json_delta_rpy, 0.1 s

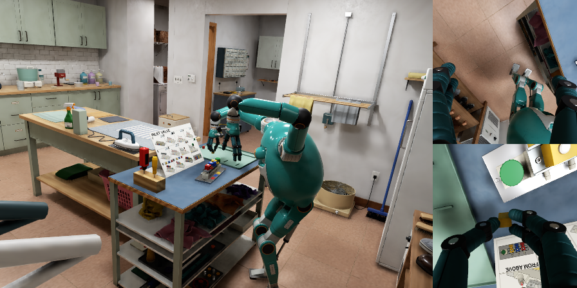R 441 -224 952, 0 3 -100, 72 70 2, 11, tips 0 -15 146, 12 13 147, -12 13 147. L 398 425 1156, 0 0 -100, 35 -94 0, 126, tips 0 75 145, 12 -74 147, -12 -74 147. Base. Camera 553 1732 1597, -6 -95 -29, -100 4 7

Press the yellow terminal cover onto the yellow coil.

{"right": {"position": {"x": -5.0, "y": 23.5, "z": 4.6}, "rotation": {"roll": 0.1, "pitch": 0.0, "yaw": 4.0}, "grip": 0.00}}
